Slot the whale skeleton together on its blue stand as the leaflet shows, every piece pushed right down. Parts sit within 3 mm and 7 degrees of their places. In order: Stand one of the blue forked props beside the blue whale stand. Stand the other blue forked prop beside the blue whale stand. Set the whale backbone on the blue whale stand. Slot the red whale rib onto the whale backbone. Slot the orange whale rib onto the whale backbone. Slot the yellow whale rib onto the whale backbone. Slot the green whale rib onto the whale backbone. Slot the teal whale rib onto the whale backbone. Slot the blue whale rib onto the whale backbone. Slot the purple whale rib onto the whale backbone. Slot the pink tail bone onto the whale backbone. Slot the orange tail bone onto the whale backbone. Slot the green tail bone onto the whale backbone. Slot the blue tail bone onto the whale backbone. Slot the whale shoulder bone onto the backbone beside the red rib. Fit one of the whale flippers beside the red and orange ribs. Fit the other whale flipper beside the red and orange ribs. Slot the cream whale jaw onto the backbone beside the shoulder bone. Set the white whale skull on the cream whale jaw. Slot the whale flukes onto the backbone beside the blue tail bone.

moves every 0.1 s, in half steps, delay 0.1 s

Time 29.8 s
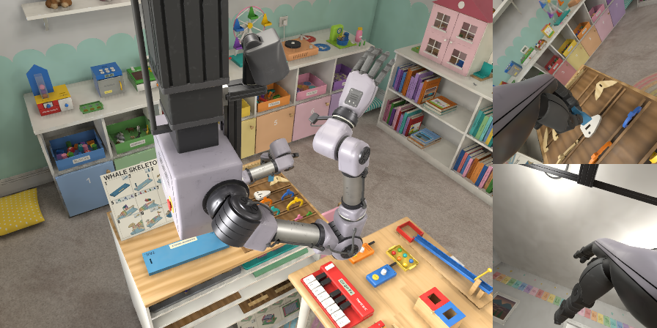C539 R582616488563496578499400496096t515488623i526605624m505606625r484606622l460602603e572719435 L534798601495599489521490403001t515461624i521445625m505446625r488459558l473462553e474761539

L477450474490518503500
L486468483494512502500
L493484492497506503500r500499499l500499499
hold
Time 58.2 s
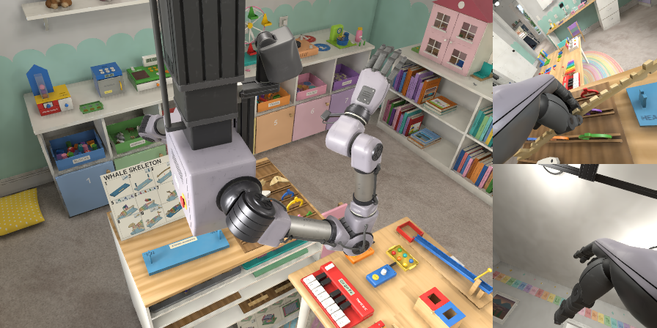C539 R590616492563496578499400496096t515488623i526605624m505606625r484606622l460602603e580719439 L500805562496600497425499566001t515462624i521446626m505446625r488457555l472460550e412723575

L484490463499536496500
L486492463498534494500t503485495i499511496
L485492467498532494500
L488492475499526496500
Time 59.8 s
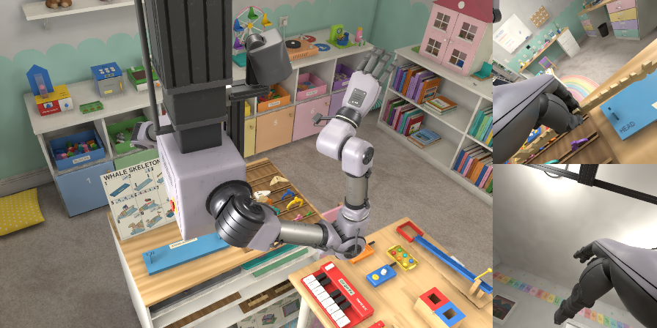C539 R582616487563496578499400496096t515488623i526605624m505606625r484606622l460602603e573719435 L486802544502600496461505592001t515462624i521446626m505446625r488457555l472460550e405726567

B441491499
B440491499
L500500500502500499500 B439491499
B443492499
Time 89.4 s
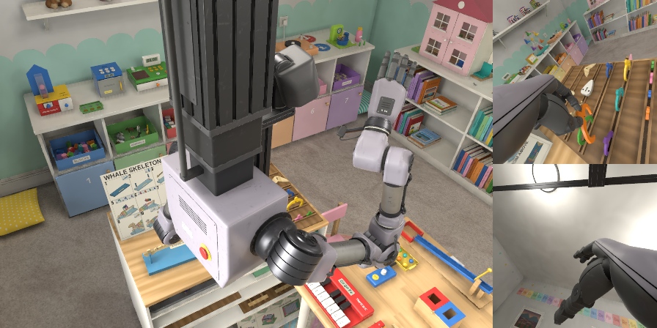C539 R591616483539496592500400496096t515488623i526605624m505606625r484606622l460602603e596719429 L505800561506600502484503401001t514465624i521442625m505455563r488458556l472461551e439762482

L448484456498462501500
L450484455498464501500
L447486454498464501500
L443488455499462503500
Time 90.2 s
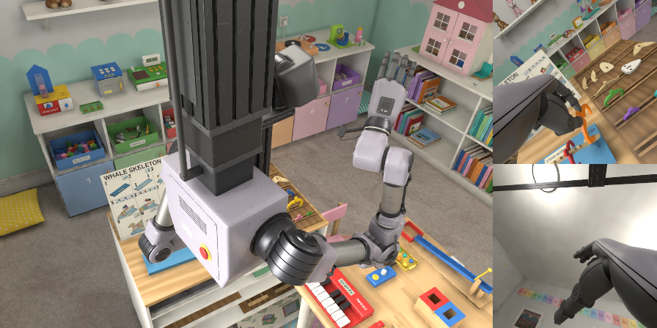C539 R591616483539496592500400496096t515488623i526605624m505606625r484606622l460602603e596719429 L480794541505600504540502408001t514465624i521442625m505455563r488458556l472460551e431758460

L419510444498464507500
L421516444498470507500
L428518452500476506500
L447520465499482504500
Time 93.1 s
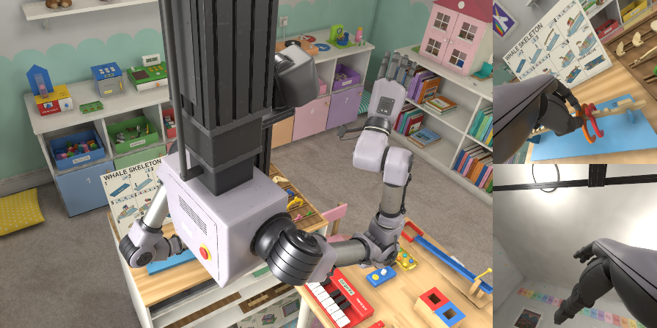C539 R591616483539496592500400496096t515488623i526605624m505606625r484606622l460602603e596719429 L457815526498600503566504425003t515465624i522441625m505455563r488457556l472460551e420749448

Lt500501500
Lt500503500i500497500
Lt500508500i500494500m500501503r500501503l500501502
Lt500506500m500501506r500502506l500501504
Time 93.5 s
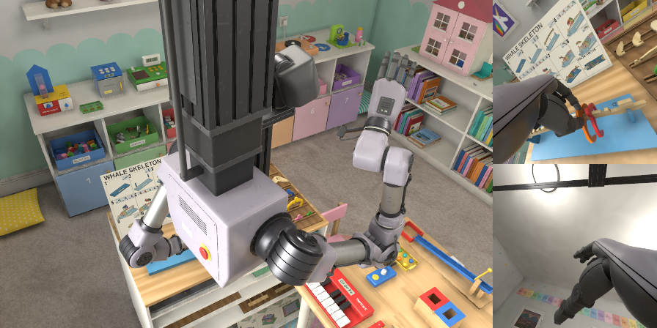C539 R591616483539496592500400496096t515488623i526605624m505606625r484606622l460602603e596719429 L457815526498600503566504425005t515467624i522439625m505455563r488457556l472460551e420749448

Li500497500r500503507l500501504
L500498500m500500506r500502506l500501505
L500486500m500500506r500501504l500501504
L503472501500502500500l500501504
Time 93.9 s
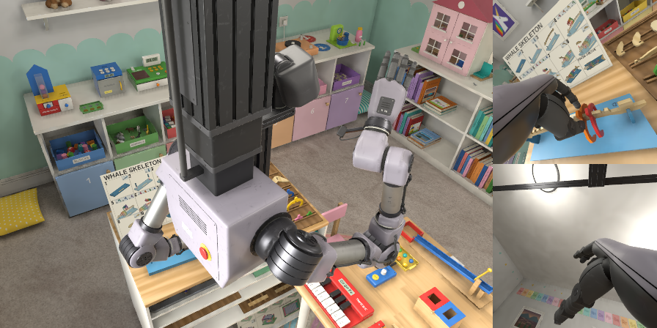C539 R591616483539496592500400496096t515488623i526605624m505606625r484606622l460602603e596719429 L457815526498600503566504425013t515473624i522434625m505456569r489460563l473461556e420749448

L518466511499508498500r500500502l500501502
L537466524497516499500r500500501
L560480537498524501500
L575498545500532500500
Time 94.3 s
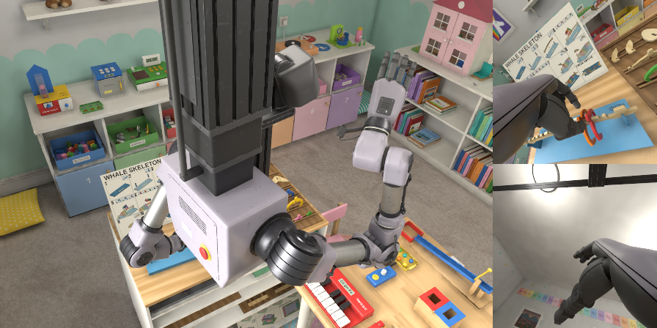C539 R591616482539496592500400496096t515488623i526605624m505606625r484606622l460602603e596719429 L461808529499600502561503421013t515473624i522434625m505456574r489460566l473462559e421750449

L583504549499536498500
L583504549499534498500
L581504548499534498500
L585504548499536498500
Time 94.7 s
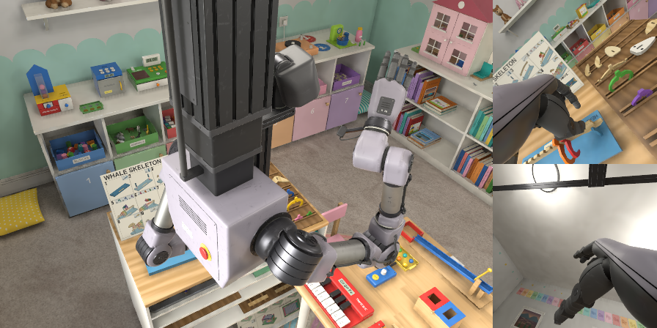C539 R591616483539496592500400496096t515488623i526605624m505606625r484606622l460602603e596719429 L478808539499600502539502408013t515473624i522434625m505456574r489460566l473462559e432757456

L582504547499536498500
L582504547501534497500
L582504547501534497500
L585502548499536498500
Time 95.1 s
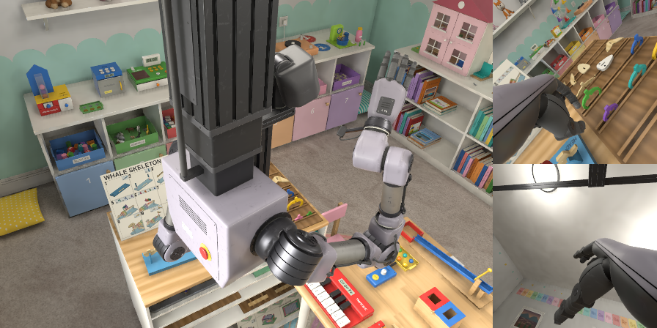C539 R591616483539496592500400496096t515488623i526605624m505606625r484606622l460602603e596719429 L497809549500600501514501401013t515473624i522434625m505456574r489460566l473462559e443763465

L582502547499534498500
L584504546502534499500
L586504546502536499500
L586504544501536497500
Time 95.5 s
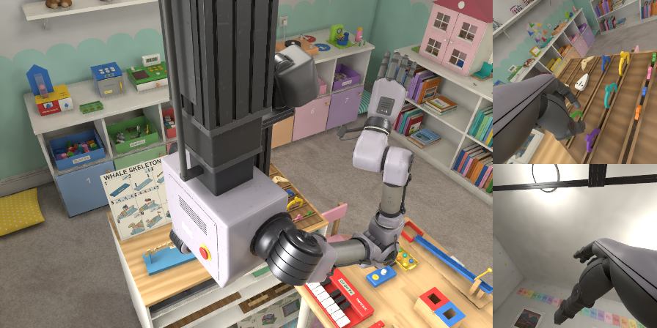C539 R591616483539496592500400496096t515488623i526605624m505606625r484606622l460602603e596719429 L516810560501600501487501401013t515473624i522434625m505456574r489460566l473462559e455765476

L584502544501534497500
L584504544501534497500
L586504544501534497500
L586502546502536499500
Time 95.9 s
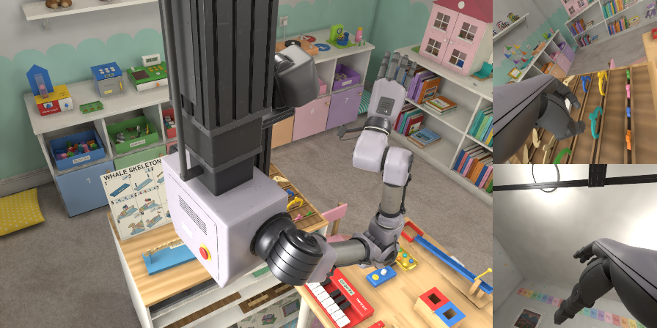C539 R591616483539496592500400496096t515488623i526605624m505606625r484606622l460602603e596719429 L535811570502600502461502408013t515473624i522434625m505456574r489460566l473462559e468765487

L586502544502536499500
L581502543502534499500
L573504537502530499500
L562506530501524497500
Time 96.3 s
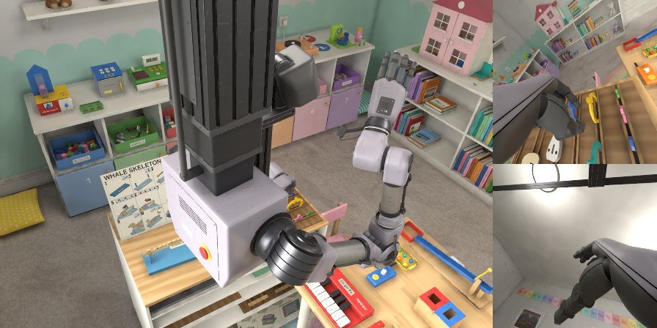C539 R591616483539496592500400496096t515488623i526605624m505606625r484606622l460602603e596719429 L553811579502600502438503422013t515473624i522434625m505456574r489460566l473462559e482760500

L539514517499516498500
L517520507500508500500
L503516501
hold
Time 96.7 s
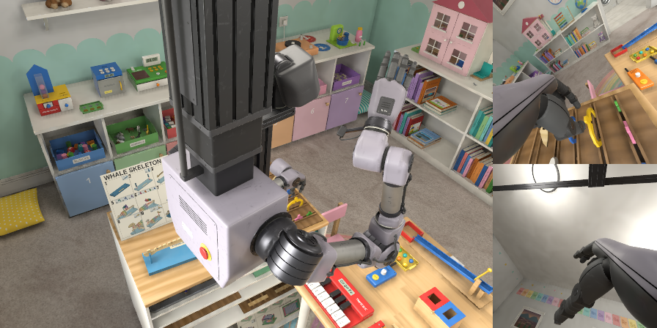C539 R591616483539496592500400496096t515488623i526605624m505606625r484606622l460602603e596719429 L563814584503600502428504431013t515473624i522434625m505456574r489460566l473462559e491755507

hold
L498510501
L498520501501500497500
L498524501
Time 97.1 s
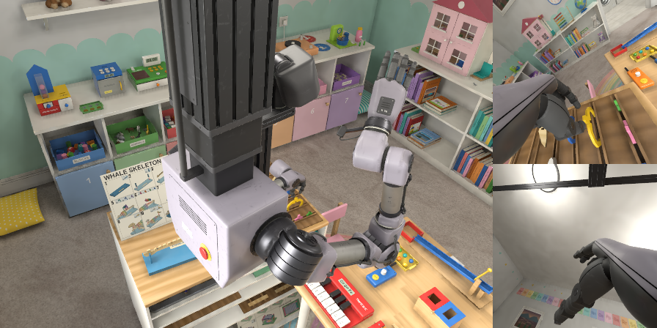C539 R591616483539496592500400496096t515488623i526605624m505606625r484606622l460602603e596719429 L563816584503600502428504431013t515473624i522434625m505456574r489460566l473462559e491755507

L498526501
L501522502
L500518500
L500510500
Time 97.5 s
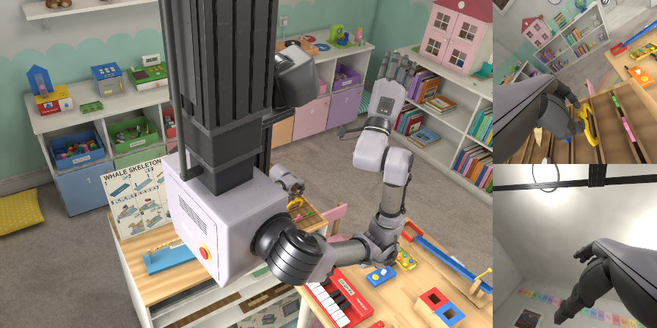C539 R591616483539496592500400496096t515488623i526605624m505606625r484606622l460602603e596719429 L563821584504600503428505431013t515473624i522434625m505456574r489460566l473462559e492755507

hold
L500500500
hold
hold
hold
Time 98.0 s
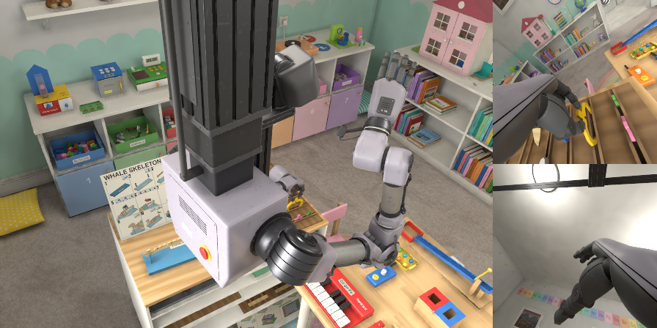C539 R591616483539496592500400496096t515488623i526605624m505606625r484606622l460602603e596719429 L563822584504600503428505431013t515473624i522434625m505456574r489460566l473462559e492754507

Lt500497500i500502500
Lt500496500i500504500
Lt500496500
Lt500496500i500504500
Lt500497500i500504500
Lt500497500i500504500
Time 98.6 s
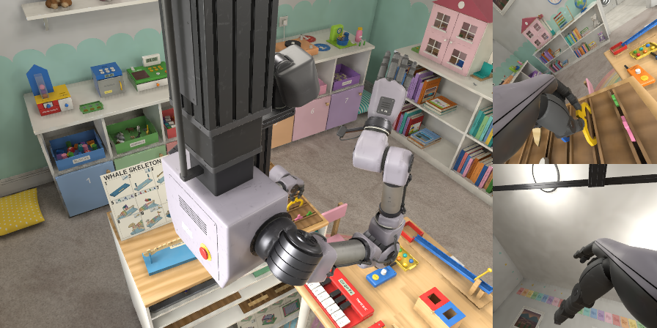C539 R591616483539496592500400496096t515488623i526605624m505606625r484606622l460602603e596719429 L563822584504600503428505431007t515469624i522438625m505456574r489460566l473462559e492754507

Lt500497500i500504500
Lt500496500
Lt500498499i500503499
Lt501494498i500507497m500500498r500500498l500500498
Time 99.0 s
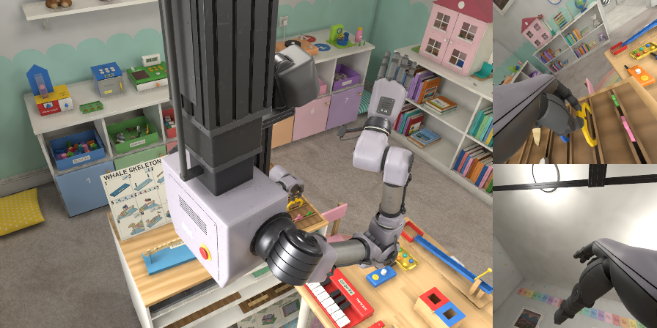C539 R591616483539496592500400496096t515488623i526605624m505606625r484606622l460602603e596719429 L563822584504600503428505431003t515467624i521441626m505456574r489460566l473462559e492754507

Lt501490496i499511495m500500497r500500497
Li499510496m500500497l500500497
L500494500t501489497m500500497r500500497
L500482500m500500497r500500497l500500498
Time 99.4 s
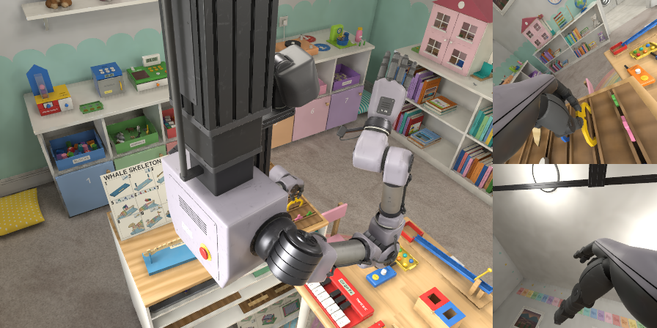C539 R591616483539496592500400496096t515488623i526605624m505606625r484606622l460602603e596719429 L563822584504600503428505431002t514466624i521443625m505456571r489460563l473462557e492754507

L499466498t502490497m500500497l500500498
L497450497500498500500m500500497r500500497l500500498
L486446482499490498500
L468448460497478497500t503490497m500500497r500499497l500499498
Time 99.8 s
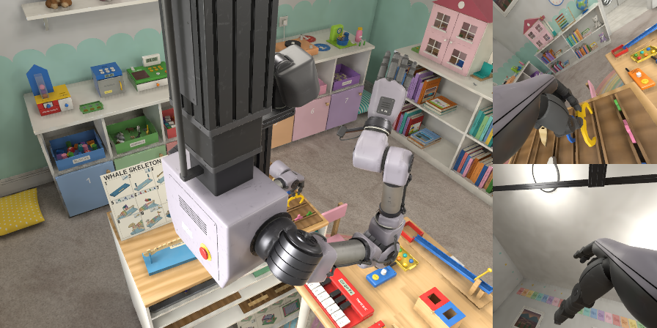C539 R591616483539496592500400496096t515488623i526605624m505606625r484606622l460602603e596719429 L562813584505600503429505429001t514466624i521443625m505456567r489460559l473462554e490756506

L449456441496468495500
L435460437496464495500m500500497r500499498l500499498
L428462441496464495500
L422464447497466497500
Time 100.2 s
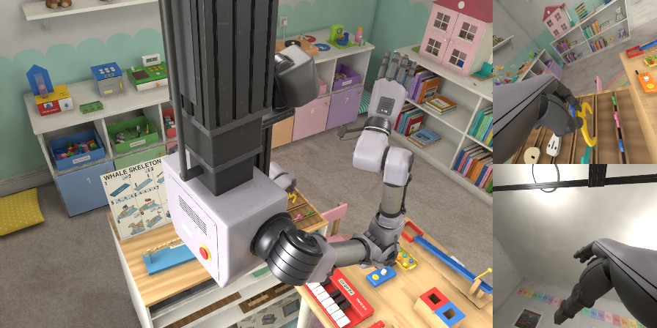C539 R591616482539496592500400496096t515488623i526605624m505606625r484606622l460602603e596719429 L550803571508600502448506415001t514466624i521443625m505456564r488459557l473461552e479762493

L416468449497466499500m500499499r500498499l500499499
L413474451497466499500
L409476454498466501500
L408478456498466501500
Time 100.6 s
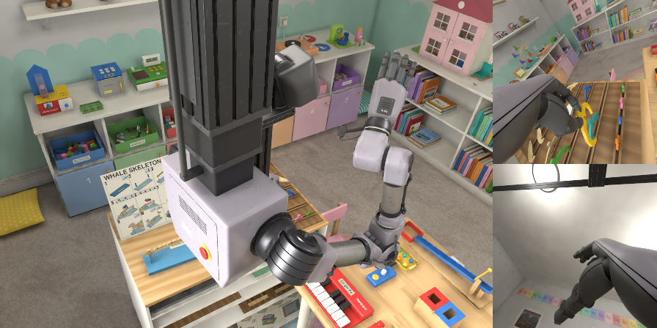C539 R591616483539496592500400496096t515488623i526605624m505606625r484606622l460602603e596719429 L532796561510599503472506404002t514466624i521443625m505455563r488457556l472460551e467765478

L408478456498466501500
L409482458498468501500
L407484459499468503500
L404484457499466503500
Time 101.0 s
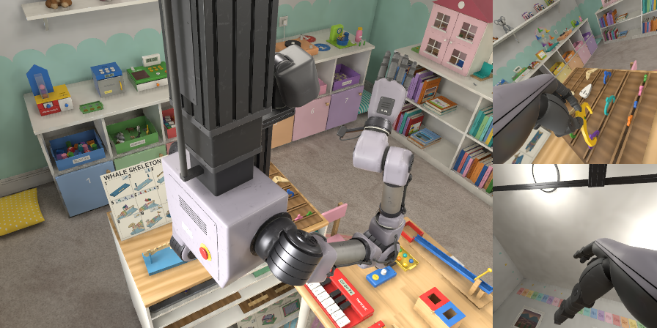C539 R591616483539496592500400496096t515488623i526605624m505606625r484606622l460602603e596719429 L512792551509599505496505400002t514466624i521443625m505455563r488457556l472460551e455765467

L406486457499466503500
L407488459497466503500
L404490457497466503500
L406492457499466503500
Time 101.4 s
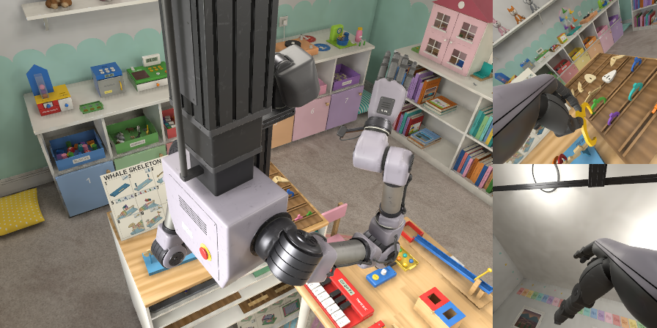C539 R591616483539496592500400496096t515488623i526605624m505606625r484606622l460602603e596719429 L491788542507600505521504402002t514466624i521443625m505455563r488457556l472460551e442761457

L406498457499464504500
L406504457497464505500
L408514456497466505500
L408526456497466505500
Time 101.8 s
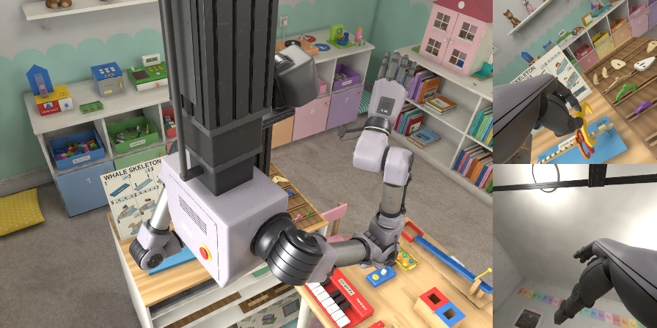C539 R591616483539496592500400496096t515488623i526605624m505606625r484606622l460602603e596719429 L473788534503600506543504410002t514466624i521443625m505455563r488457556l472460551e427753449

L418534461497470505500
L433538469497474505500
L453538477497482503500
L477534487499490503500
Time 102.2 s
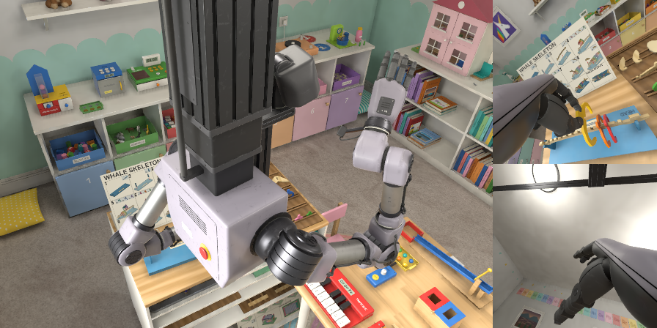C539 R591616483539496592500400496096t515488623i526605624m505606625r484606622l460602603e596719429 L454796525499600504564504423002t514466624i521443625m505455563r488457556l472460551e413743446

L492524494
Lt504489497l500499500
hold
hold
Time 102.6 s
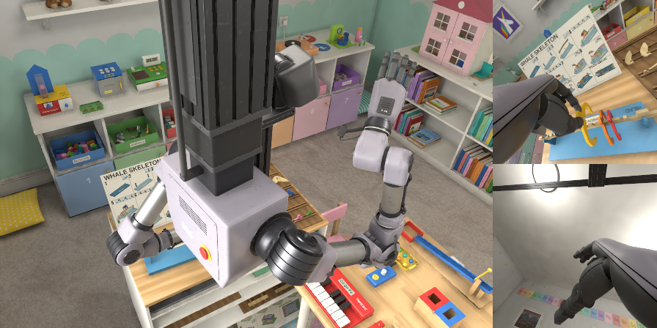C539 R591616483539496592500400496096t515488623i526605624m505606625r484606622l460602603e596719429 L452800524498600504566504425002t515466624i521442625m505455563r488457556l472460551e412742445

L501502502498498501500
L501504504498494501500
L503506503497492499500
L503508501499494498500
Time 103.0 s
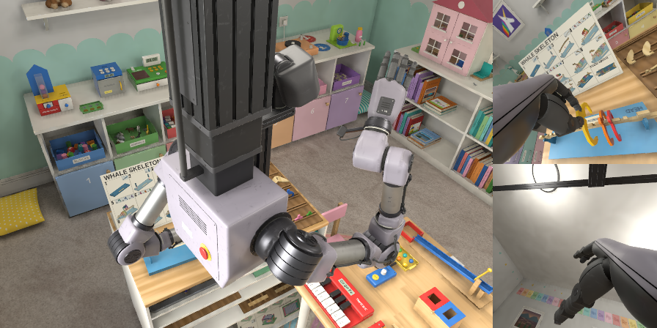C539 R591616483539496592500400496096t515488623i526605624m505606625r484606622l460602603e596719429 L452801524498600503568504427002t516466624i521442625m505455563r488457556l472459551e413743446

L501518502500496500500
L500532500
L500540500
L500542500
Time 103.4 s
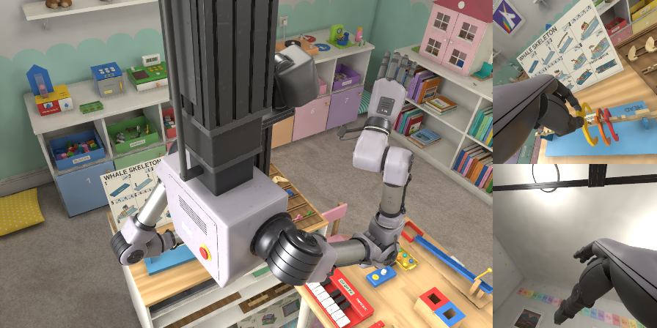C539 R591616483539496592500400496096t515488623i526605624m505606625r484606622l460602603e596719429 L452806524498600502570503429002t516466624i521442625m505455563r488457556l472459551e414744447

L500536500
L500528500
L500524500
L500522500t501490497
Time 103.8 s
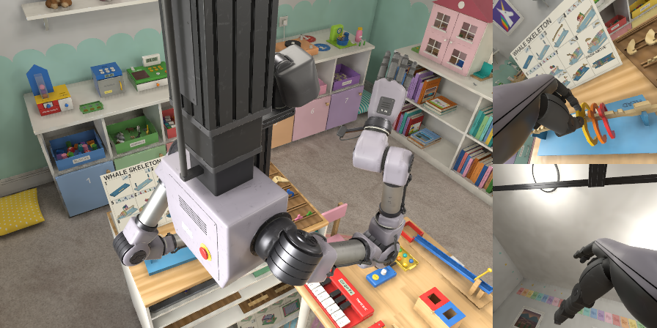C539 R591616483539496592500400496096t515488623i526605624m505606625r484606622l460602603e596719429 L452813524498600503570503429002t516466624i521442625m505455563r488457556l472459551e416746448

L500512500
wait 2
Lt501495499i499505499
Lt501500500i500501500
Lt500501500i500499500
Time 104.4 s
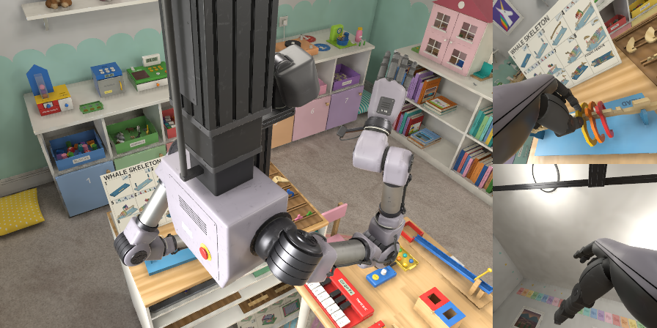C539 R591616483539496592500400496096t515488623i526605624m505606625r484606622l460602603e596719429 L452815524498600503570503429002t515466624i521442625m505455563r488457556l472459551e416746448

hold
Lt500501500i500499500
Li500499500
Lt500505500i500495500m500500501
Lt501506500i501493500m500501505r500502505l500502504
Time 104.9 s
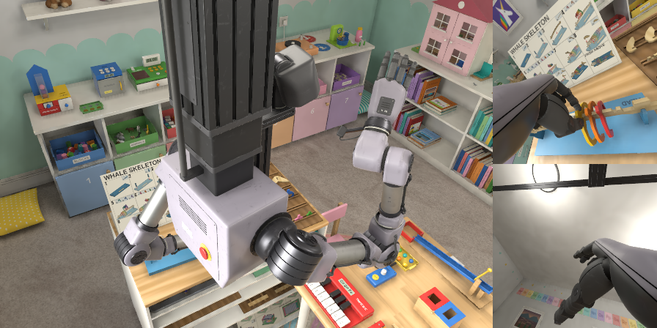C539 R591616483539496592500400496096t515488623i526605624m505606625r484606622l460602603e596719429 L452815524498600503570503429005t515468624i522441625m505455563r488457556l472459551e416746448

Lt501506500i501492500m500502507r500501505l500501504
Lt500503500i500496500m500502508r500501505l500501504
L500492500i500499500m500500506r500501505l500501504
L500476500t500499500m500499504r500501505l500501504
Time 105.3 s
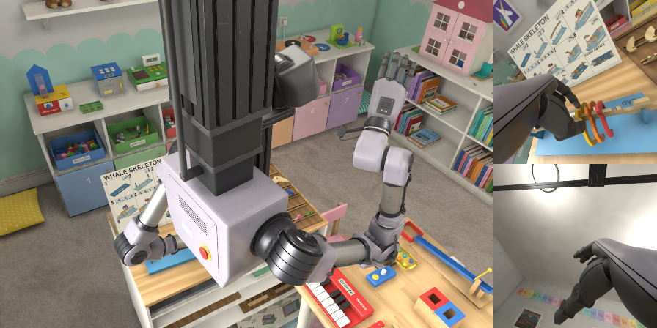C539 R591616483539496592500400496096t515488623i526605624m505606625r484606622l460602603e596719429 L452816524498600503570503429014t516474624i522433625m505457569r488458560l472461555e416746448

L506466504500506500500t500499500r500501504l500501503
L513464515500514500500m500500502l500501502
L523474524498522501500m500500501
L531490532497530499500
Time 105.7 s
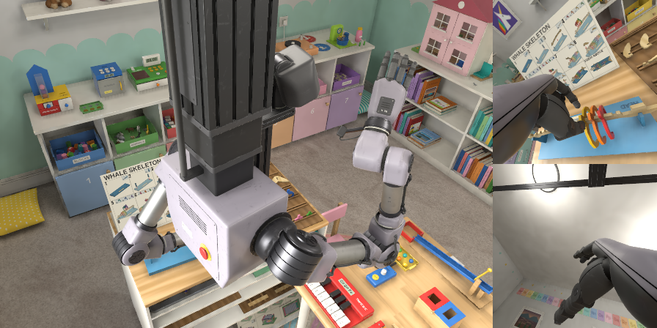C539 R591616482539496592500400496096t515488623i526605624m505606625r484606622l460602603e596719429 L454809526498600503566503425013t515473624i522433625m505456574r489460566l473462559e415745448

L535500537497534499500
L535502537498536501500
L538502538499536498500
L537502536499536498500
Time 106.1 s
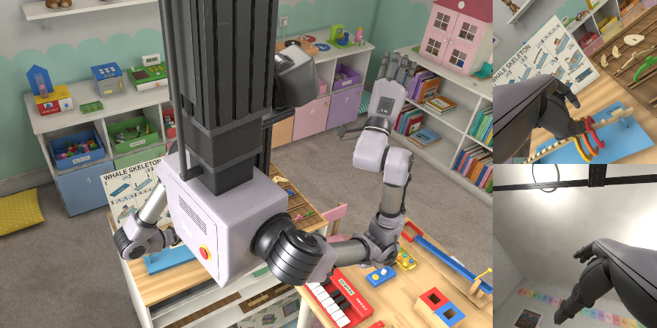C539 R591616483539496592500400496096t515488623i526605624m505606625r484606622l460602603e596719429 L461808533499600501545502411013t515473624i522433625m505456574r489460566l473463559e414747455

L537502536497536499500
L537502536499536498500
L538502538500536500500
L537502536500536500500
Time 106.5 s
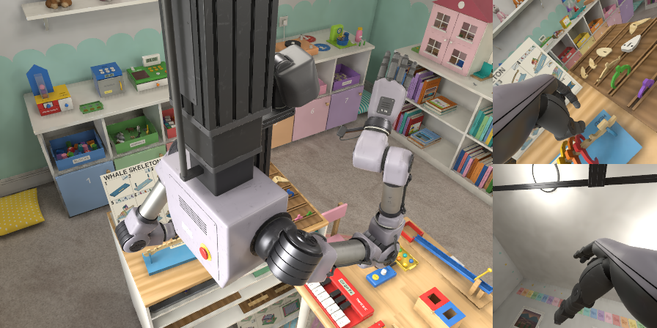C539 R591616483539496592500400496096t515488623i526605624m505606625r484606622l460602603e596719429 L470809541500600500520500402013t515473624i522433625m505456574r489460566l473463559e413749464

L537502536499536498500
L536502534499536498500
L536504534501536497500
L539504536501536497500
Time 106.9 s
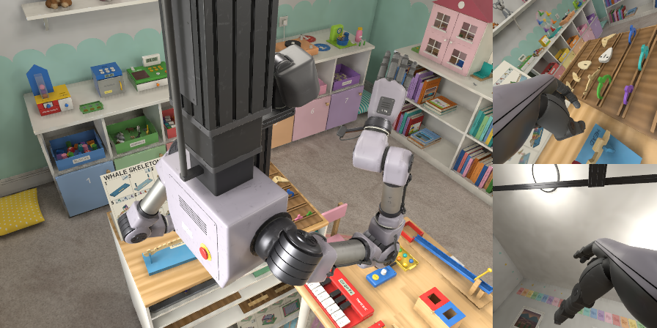C539 R591616483539496592500400496096t515488623i526605624m505606625r484606622l460602603e596719429 L477809549500600500492500400013t515473624i522433625m505456574r489460566l473463559e412750473

L534504535501534497500
L536502534502536499500
L536502534502536499500
L536504534501536497500
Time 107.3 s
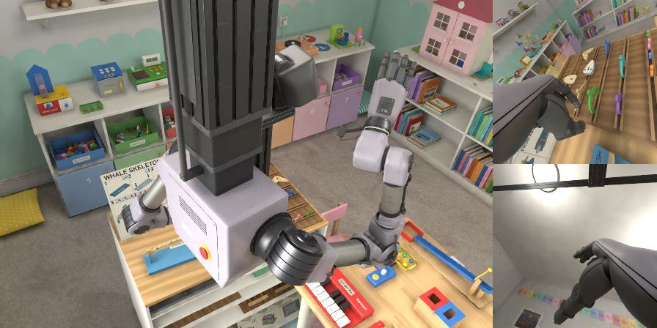C539 R591616483539496592500400496096t515488623i526605624m505606625r484606622l460602603e596719429 L486810557501600501465501406013t515473624i522433625m505456574r489460566l473463559e413750483

L534506533501536497500
L534506533501536497500
L531504532501534497500
L528502529501530497500
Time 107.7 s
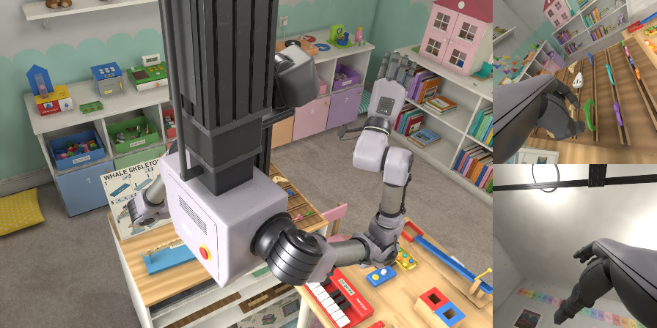C539 R591616483539496592500400496096t515488623i526605624m505606625r484606622l460602603e596719429 L494812564502600501441502419013t515473624i522433625m505456574r489460566l473463559e416750493

L521508520501522497500
L514518510502512499500
L505518503500504500500
L500510500
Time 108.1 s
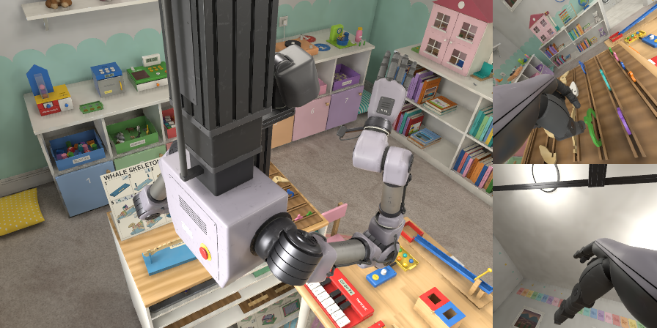C539 R591616483539496592500400496096t515488623i526605624m505606625r484606622l460602603e596719429 L499814569503600502428504430013t515473624i522433625m505456574r489460566l473463559e419751498

hold
L500500500
hold
L498504501
L494512502
